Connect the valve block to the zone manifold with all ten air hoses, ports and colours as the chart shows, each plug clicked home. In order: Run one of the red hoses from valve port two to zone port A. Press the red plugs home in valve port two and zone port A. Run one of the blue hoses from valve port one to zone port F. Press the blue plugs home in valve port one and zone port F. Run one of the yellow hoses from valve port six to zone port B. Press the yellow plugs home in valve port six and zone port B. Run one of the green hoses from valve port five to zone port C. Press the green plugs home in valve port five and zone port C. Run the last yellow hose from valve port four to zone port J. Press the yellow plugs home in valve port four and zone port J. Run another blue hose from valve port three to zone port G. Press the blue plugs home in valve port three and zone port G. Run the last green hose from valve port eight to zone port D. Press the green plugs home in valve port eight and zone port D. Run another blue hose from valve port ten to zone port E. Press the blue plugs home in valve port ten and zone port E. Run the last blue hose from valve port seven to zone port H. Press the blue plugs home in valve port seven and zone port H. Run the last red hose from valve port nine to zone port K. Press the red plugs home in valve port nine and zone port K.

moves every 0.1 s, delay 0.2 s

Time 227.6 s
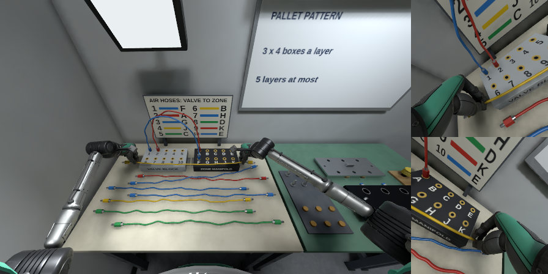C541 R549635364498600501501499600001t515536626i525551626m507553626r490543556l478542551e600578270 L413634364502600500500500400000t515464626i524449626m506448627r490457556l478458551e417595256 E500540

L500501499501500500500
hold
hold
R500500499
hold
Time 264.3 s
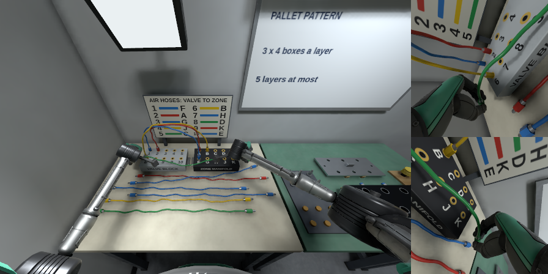C541 R551629364547588500499501600008t515534624i524556626m506559625r490541557l478541552e589577280 L413629360451587501497499400007t515466625i524445626m506442626r490458556l478458551e420597254 E500540

R479483501500499519500e506497498 L537483492499501481500
R479483501500498519500 L538483492499501481500
R478484501500498519500 L538485492498501480500
R477488501499499519500 L539488494498501480500
R476494503499499519500 L539491498499501481500
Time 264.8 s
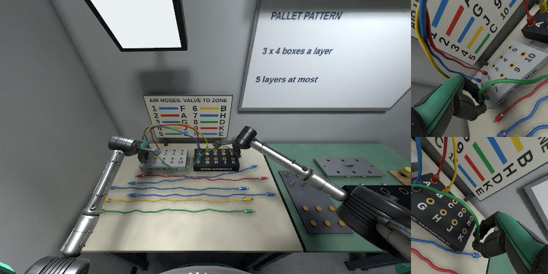C541 R539621365514599500496501600008t516534625i524556626m506558625r490543556l478542551e592577278 L434621356483599500494499400007t515466625i524445626m506442626r490457556l478458551e426600253 E500540

R475499505499499519500 L542495502499501481500e510502505
R473504506500498519500 L543500504499501480500e506500505
R473507506500498518500 L543502506499501481500e502498506
R476507508500499517500t500511496m500495498 L539501511499501482500e501497509
R479506511500499515500 L533502516499501484500e499494514
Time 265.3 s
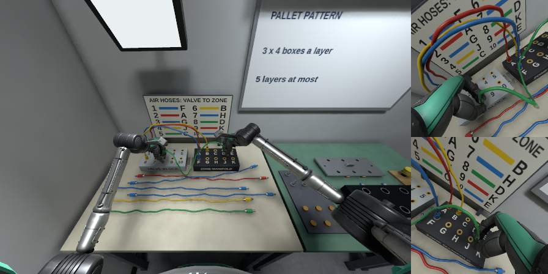C541 R524621367481598498493501600008t516534625i524556626m506558625r490543556l478542551e589580277 L457619357518598498492499400007t515466625i524445626m506442626r490457556l478458551e431600255 E500540

R486505517500499511500 L522503526500500488500e502492521
R492503522500500507500 L512502536500500492500e504487528
R497503525500500505500 L505502542500500495500e500481535
R500502526500500504500 L500502545500500497500e500477537
R501504524 L498505541501499498500
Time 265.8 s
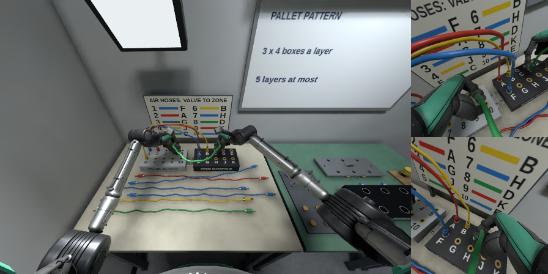C541 R516623376463593497492500600008t515534624i524555626m506559625r490543556l478542551e582581281 L469620371536593496491499400007t515466625i524446626m506442626r490457556l478458551e432594268 E500540

R500506520500500502500 L499509534501500498500e505481527
R499509513 L500514522501500499500e500485518
R499512508 L498518513e500491510
R499510504 L499516506e502496504
R499507501 L500512502
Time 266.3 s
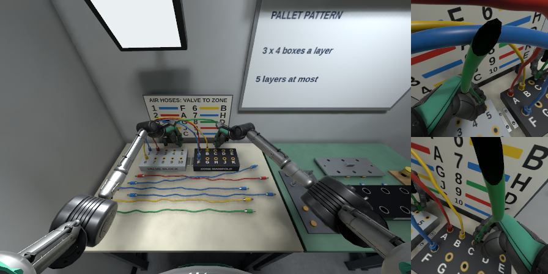C541 R516627385460592496491500600008t515534624i524555626m506559625r490543556l478542551e574578286 L469625386539592496490499400007t515466625i524446626m506442626r490457556l478458551e433585281 E500540

R500504500 L500506501
hold
hold
hold
Lt503486496i499506498
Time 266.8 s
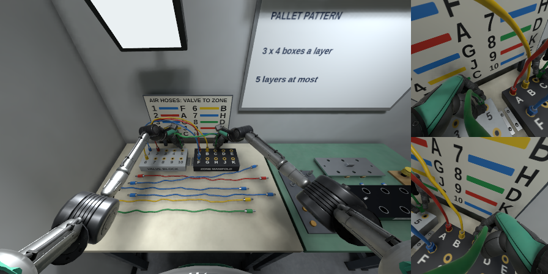C541 R516630386461592497491500600008t515534624i524555626m506559625r490543556l478542551e573578286 L469629387539592496491500400007t515466625i524446626m506442626r490457556l478458551e434585281 E500540

hold
hold
hold
hold
hold
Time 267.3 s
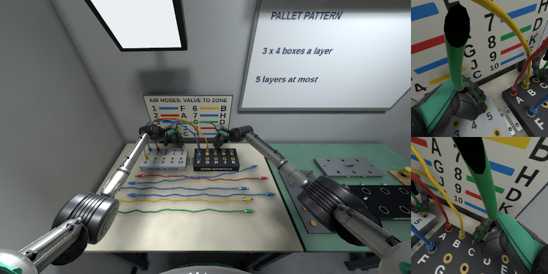C541 R516630386461592497491500600008t515534624i524555626m506559625r490543556l478542551e573578286 L469629387539592496491500400007t516466625i524445626m506442626r490457556l478458551e434585281 E500540

hold
hold
hold
hold
hold
hold
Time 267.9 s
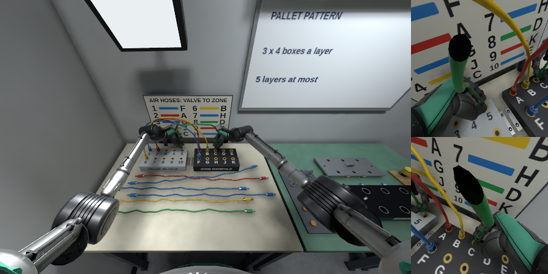C541 R516630386461592497492500600008t515534624i524555626m506559625r490543556l478542551e573578286 L469629387539592496491500400007t516466625i524445626m506442626r490457556l478458551e434585281 E500540

hold
R499500501 L502501499
R499501501499500501500 L504503497e497501499
R499503501 L504504497e495500499
R500504501t501510497i498494497 L501505499e495499500
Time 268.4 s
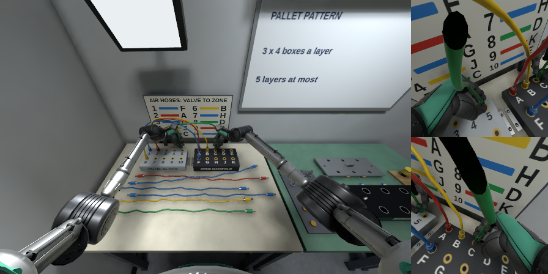C541 R516630386460592496491500600008t515534624i524555626m506559625r490543556l478542551e573578287 L470629387539592496491500400007t516466625i524445626m506442626r490457556l478458551e433585281 E500540

R499504500 L500505500
R500505500 L500505500
R500504500 L500503500t500486496
R500503500 L500503499
R500502499
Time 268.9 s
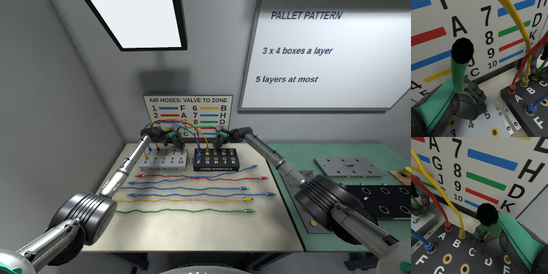C541 R516632386460591496491501600007t515534624i523555625m506558625r490543556l478542551e571578287 L470632386539592496491500400007t516466625i524445626m506442626r490457556l478458551e432585281 E500540

L500502500
hold
L500502500
hold
hold
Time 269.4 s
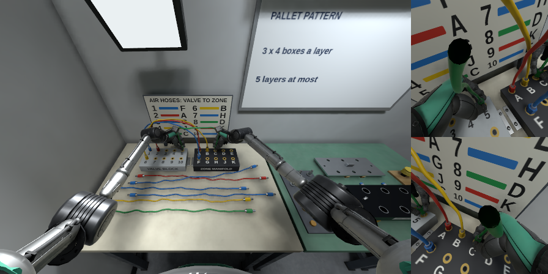C541 R516632386460591496492501600007t515534624i523555625m506558625r490543556l478542551e571578287 L470632387539592497491500400007t516466625i524446626m506442626r490457556l478458551e432585281 E500540

Ri499496499m500494497
R500501501499500499500t502513497i499494499m500493497 Lt501484495i498507497m500508496
R499502501498500497500t502515495i499493498m500492496 L500502500500500501500t501482494i497508497m500509496
R498503501498500496500 L501503500
R498504501t501515495i498493497 L501505500500500501500i498508497
